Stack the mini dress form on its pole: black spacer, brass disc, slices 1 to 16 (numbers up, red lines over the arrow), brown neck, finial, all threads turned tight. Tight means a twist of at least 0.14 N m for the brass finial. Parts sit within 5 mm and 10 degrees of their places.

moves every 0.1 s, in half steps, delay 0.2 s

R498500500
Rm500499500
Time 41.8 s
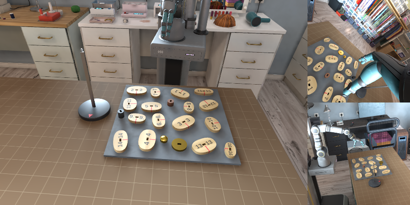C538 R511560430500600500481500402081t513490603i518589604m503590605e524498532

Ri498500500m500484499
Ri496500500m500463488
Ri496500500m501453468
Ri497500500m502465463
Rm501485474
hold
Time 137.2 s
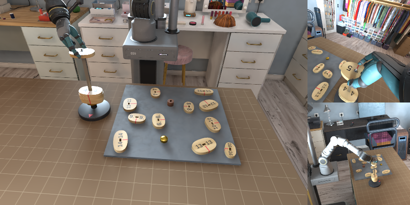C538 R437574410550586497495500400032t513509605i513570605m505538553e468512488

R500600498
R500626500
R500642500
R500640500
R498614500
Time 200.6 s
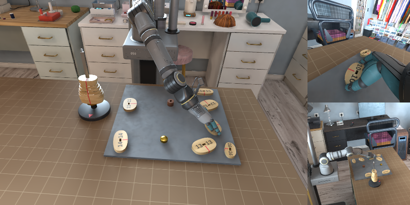C538 R554631385558580517529500404044t513500605i514575607m505537560e485556461

R499364504500534500500t500511498i500494497m500500497
R497350505500540500500t499501499i499503498m500500504
R499358504500540500500t499493500i499508498
R497398503500530500500t499485500i499515498
R498440502t500487500i500512499
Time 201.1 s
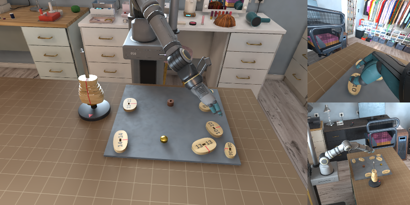C538 R555608386560580506510500401023t513515605i513564607m505537561e487534468

Ri500507499
hold
hold
hold
R480478506500500508500t500498500i500503500
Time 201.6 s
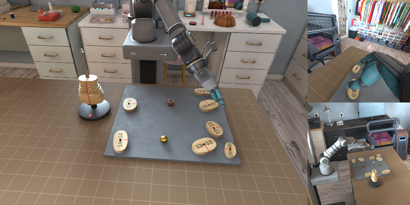C538 R554601386560580501502500400042t513502605i512576605m505537562e491527472

R458456514500502518500t500492500i500508500
R431426524500504531500t500490499i500510499
R412404530500504539500
R399390534501506543500
R391382534503506546500
R388382536502506547500t500499500
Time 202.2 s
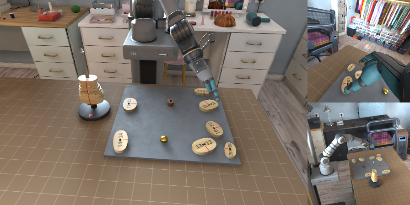C538 R545591389548588500501500400056t513493604i512586604m505537562e496516483

R388382536502506549500
R390384536502506549500
R392388536502506549500
R403400533501506543500
R421418526501506535500
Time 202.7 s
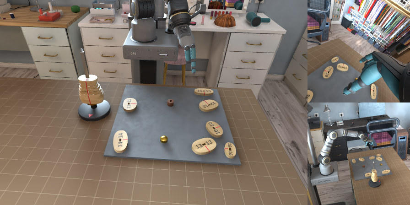C538 R524570396519598500498500400058t512491604i512586604m505537562e496506498

R448446515501504525500
R470470508
hold
hold
hold
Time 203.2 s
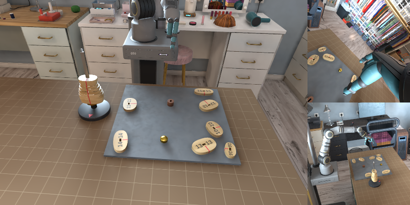C538 R512557400501600500495500400058t513491604i512586604m505537562e495503503

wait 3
R500500500
R500502498
hold
hold
R498500500
hold
